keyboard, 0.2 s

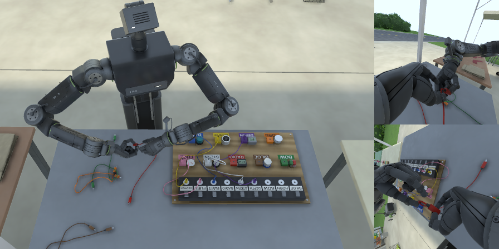R -198 1222 817, 67 12 74, 39 78 -49, 3, tips 15 28 90, 16 48 92, 6 38 53, -9 36 47, -18 35 43. L -169 1189 791, -69 60 40, 56 9 83, 15, tips 13 -20 104, 13 -58 105, 5 -37 63, -9 -34 55, -18 -33 50. Base. Camera 1436, 2 79 61, 100 -3 0

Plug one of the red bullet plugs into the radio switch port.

R> x3 L> a8 f7 w4 k1 l1 x1
